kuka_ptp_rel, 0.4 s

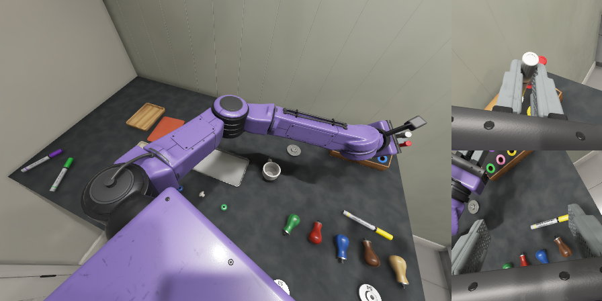R joints 151 79 58 124 77 86 26, 475 -266 1120, 54 25 -80, 0 -95 -30, 94. L joints 86 6 87 72 7 42 39, 696 -147 1011, 83 -50 -27, -56 -71 -43, 16. Torso joints 700. Base. Head 40 55. Camera 106 46 1405, 44 37 -82, 64 -77 0

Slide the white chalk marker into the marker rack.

L: PTP_REL {A1 -1.75, A2 -0.27, A3 0.56, A4 -1.53, A5 -2.57, A6 -2.07, A7 1.84}
L: GRIP(0.0)
